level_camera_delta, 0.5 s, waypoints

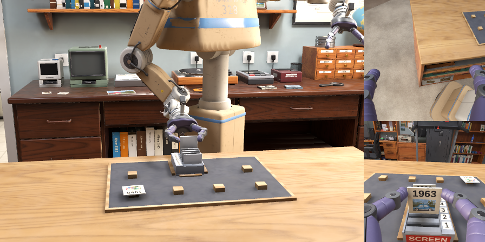R 19 333 1100, 16 10 -98, -99 1 -16, 46, tips 0 -31 146, 0 31 147. L 580 104 1445, -7 68 -73, -100 -10 0, 126, tips 0 75 146, 0 -74 147. Base. Camera 1256, 0 25 97, 100 0 0

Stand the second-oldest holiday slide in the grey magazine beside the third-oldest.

R500513500501501500485t500505499i500493499 L500500500500500500500 B500500500
